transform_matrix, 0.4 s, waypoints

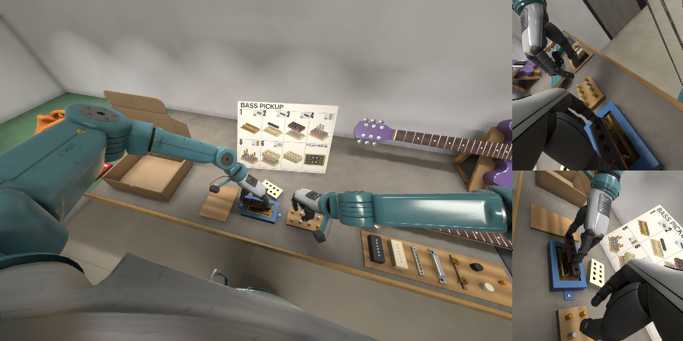R 396 -48 933, 0 0 -100, 70 71 0, 12, tips 15 28 124, 16 65 125, 6 44 74. L 419 113 886, 0 0 -100, -1 100 0, 58, tips 15 5 125, 16 -91 126, 6 -45 63. Base. Head 16 50. Camera 113 21 1455, 61 18 -77, 27 -96 0
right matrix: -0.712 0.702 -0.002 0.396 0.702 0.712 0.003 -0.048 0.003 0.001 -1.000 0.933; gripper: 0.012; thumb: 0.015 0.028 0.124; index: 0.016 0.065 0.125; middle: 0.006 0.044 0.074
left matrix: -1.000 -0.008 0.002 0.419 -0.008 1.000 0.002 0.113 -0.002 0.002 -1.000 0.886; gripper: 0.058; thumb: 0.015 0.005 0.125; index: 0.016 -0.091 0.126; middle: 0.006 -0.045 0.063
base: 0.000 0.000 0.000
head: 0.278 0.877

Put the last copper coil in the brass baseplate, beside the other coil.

right matrix: -0.712 0.702 -0.002 0.396 0.702 0.712 0.003 -0.048 0.004 0.001 -1.000 0.933; thumb: 0.015 0.027 0.124; index: 0.015 0.066 0.126
left matrix: -1.000 -0.008 0.002 0.412 -0.008 1.000 -0.001 0.090 -0.002 -0.001 -1.000 0.877; gripper: 0.042; thumb: 0.015 -0.010 0.127; index: 0.016 -0.077 0.126
head: 0.276 0.877
